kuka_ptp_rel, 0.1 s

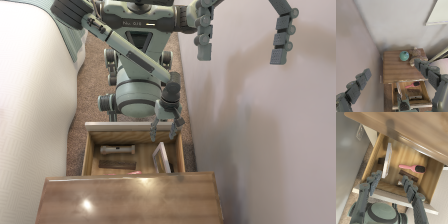R joints 127 -4 -124 91 -66 60 -109, 540 92 693, 28 -6 -96, 16 -98 11, 62. L joints 145 13 -104 36 -74 90 -150, 677 157 1222, 71 -1 -70, 8 -99 10, 116. Torso joints 124. Camera 908 0 1445, -53 13 -84, 7 99 12

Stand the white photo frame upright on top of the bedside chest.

R: PTP_REL {A1 -0.43, A2 -0.95, A3 -0.13, A4 -0.45, A5 -0.70, A6 -0.42, A7 0.33}
